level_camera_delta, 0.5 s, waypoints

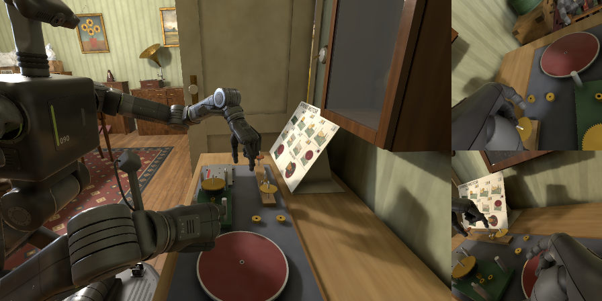R -65 285 386, -10 57 82, 99 0 12, 47, tips 15 4 124, 16 89 125, 6 44 74, -10 40 66, -22 39 60. L 47 285 643, 2 100 -4, -51 5 86, 48, tips 15 -3 124, 15 -88 123, 6 -43 74, -10 -40 66, -21 -39 60. Base. Camera 431, -1 35 94, 100 3 0

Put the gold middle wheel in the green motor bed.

R500500499500500500499t500500500i500500500m500499501r500500501l501499499 L546500493499485499486t500491487i500509485m499500500r500500501l500500499 B500499500
